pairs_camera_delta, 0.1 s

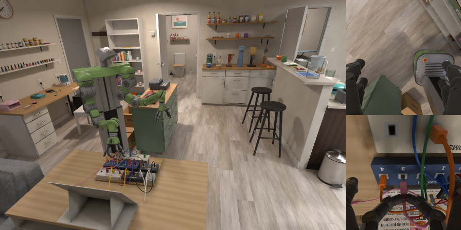R -460 318 1469, 1 100 -4, 99 -1 -14, 126, tips 18 -83 142, 18 82 143, -18 10 145, -18 -8 143. L -96 34 1896, 3 90 43, -82 27 -51, 126, tips 18 74 147, 18 -74 147, -18 -74 147, -18 74 147. Base. Camera 1775, -4 -90 -43

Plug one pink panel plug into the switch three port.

R: position x=+0 y=+1 z=-1 grip=-1 thumb thumb_x=+0 thumb_y=+0 thumb_z=+0 index index_x=+0 index_y=+0 index_z=+0 middle middle_x=+0 middle_y=-13 middle_z=-6 ring ring_x=+0 ring_y=+14 ring_z=-7 | L: position x=+0 y=+0 z=+0 | base forward=+0 left=+0 turn_left=+0.0
